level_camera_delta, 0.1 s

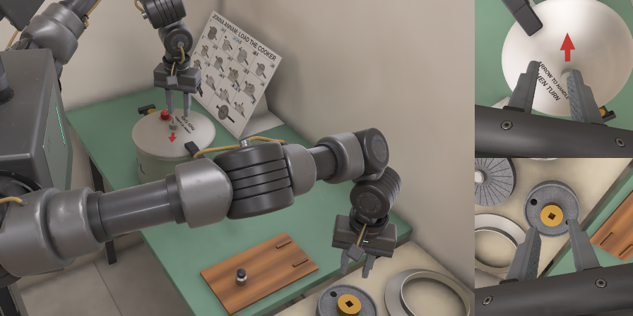R 261 790 650, 0 100 0, -98 0 22, 32. L -128 732 1117, 0 100 0, -96 0 27, 33. Base. Camera 988, 2 62 78, 100 -3 0

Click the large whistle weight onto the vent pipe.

R501501500500500500500 L530500438500500501503 B500500500
